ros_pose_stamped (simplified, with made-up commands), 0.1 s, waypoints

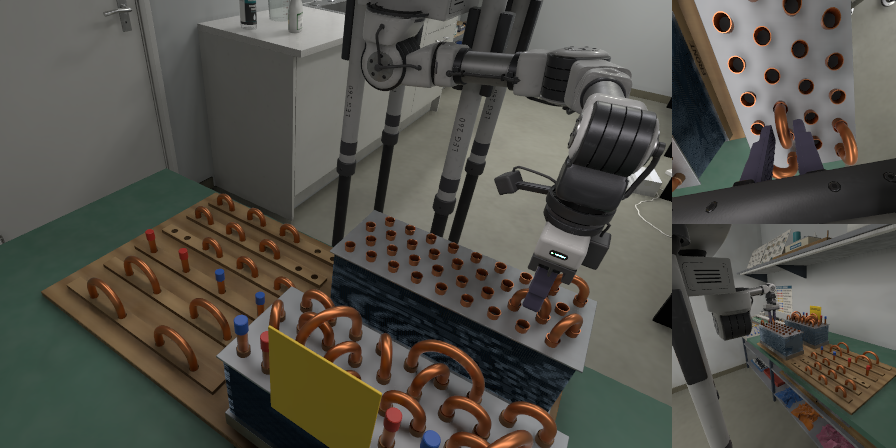R 615 435 201, 0 0 -100, -100 -2 0, 22. Base. Camera 1113 415 596, -69 -41 -59, -55 83 7
pose: {position: {x: 0.6155, y: 0.4353, z: 0.2006}, orientation: {x: -0.713, y: 0.701, z: 0.001, w: 0.000}}
gripper: {position: 0.0217}
base: {forward: 0.0000, left: 0.0000, turn_left: 0.000}

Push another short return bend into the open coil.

pose: {position: {x: 0.6155, y: 0.4353, z: 0.2206}, orientation: {x: -0.713, y: 0.701, z: 0.003, w: 0.000}}
base: {forward: 0.0001, left: -0.0001, turn_left: 0.000}
